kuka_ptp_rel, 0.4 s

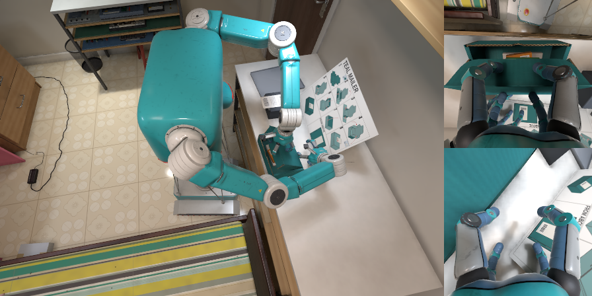R joints 50 17 -35 51 81 -77 10, 531 -72 57, -12 64 -76, 98 18 0, 83, tips 0 -47 123, 48 0 123, 0 49 123, -49 0 123. L joints 97 7 -96 81 95 -67 59, 375 -77 134, 3 1 -100, -84 54 -2, 64, tips 0 40 123, 40 0 123, 0 -38 122, -37 0 122. Torso joints 494. Base. Camera 135 -542 1014, -1 46 -89, 100 0 -1

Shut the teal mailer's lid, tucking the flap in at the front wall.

R: PTP_REL {A1 -0.12, A2 -0.05, A3 -0.03, A4 -0.08, A5 -0.04, A6 0.13, A7 -0.14}
R: GRIP(85.4)
R: SET_thumb({thumb_x 0.0, thumb_y -1.0, thumb_z 0.1})
L: PTP_REL {A1 -0.75, A2 0.08, A3 0.52, A4 -0.03, A5 -0.60, A6 -0.31, A7 -0.16}
L: GRIP(78.4)
L: SET_thumb({thumb_x 0.0, thumb_y 7.1, thumb_z 0.8})
L: SET_index({index_x 9.8, index_y 0.5, index_z 0.5})
L: SET_middle({middle_x 0.0, middle_y -11.0, middle_z 1.0})
L: SET_ring({ring_x -10.1, ring_y 0.0, ring_z 0.7})
SET_torso({t1 1.6})
